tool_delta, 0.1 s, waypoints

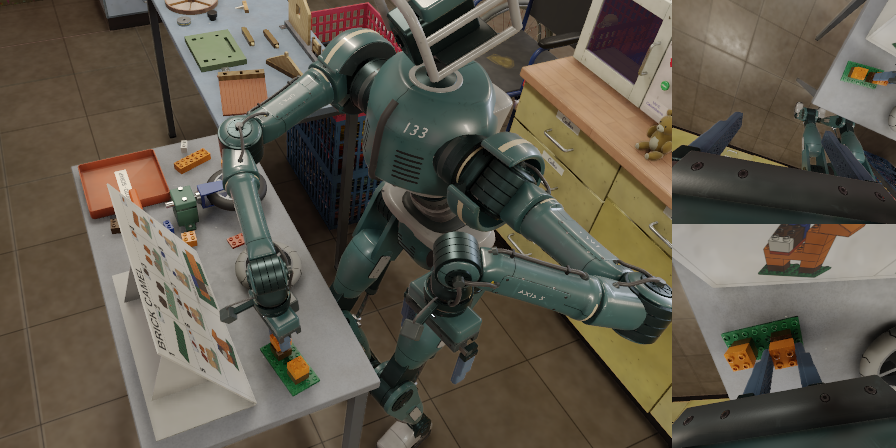R -57 1071 734, 9 99 6, -57 0 82, 30. L 196 851 573, 0 100 0, -58 0 82, 110. Base. Camera 1129, 4 71 70, 100 -5 0

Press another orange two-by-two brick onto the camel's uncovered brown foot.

R500499502500500500490 L500500500 B500500500
